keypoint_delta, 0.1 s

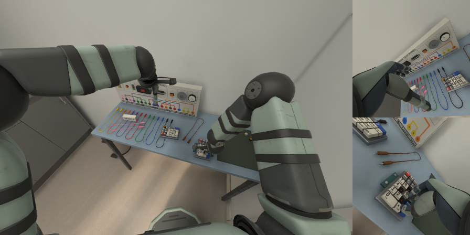R 176 634 324, -5 99 -13, 30 14 94, 15, tips 13 20 104, 13 59 105, 5 36 62, -8 34 55. L -93 323 429, 0 100 0, 13 0 -99, 81, tips 13 10 103, 18 -89 104, 3 -89 105, -11 -90 102. Base. Camera 684, 0 73 68, 100 0 0

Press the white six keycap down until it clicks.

R500507500499499496502500504t500500500i500500500m500500500r500500500 L500500500
